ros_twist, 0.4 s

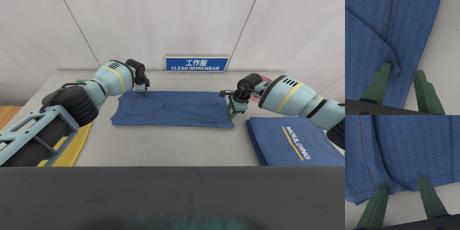R 541 -322 826, 0 0 -100, 100 -1 0, 44. L 703 171 833, 26 -1 -97, 97 0 26, 36. Base. Head 0 55. Camera 156 0 1360, 57 0 -82, 0 -100 0

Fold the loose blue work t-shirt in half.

right_twist: {linear: {x: 0.042, y: -0.003, z: 0.046}, angular: {x: 0.00, y: 0.00, z: 0.00}}
right_gripper: {position: 0.044}
left_twist: {linear: {x: 0.020, y: -0.008, z: 0.047}, angular: {x: 0.00, y: -0.14, z: 0.00}}
left_gripper: {position: 0.036}
cmd_vel: {linear: {x: 0.000, y: 0.000}, angular: {z: 0.000}}
head: {pan: 0.00, tilt: 0.00}
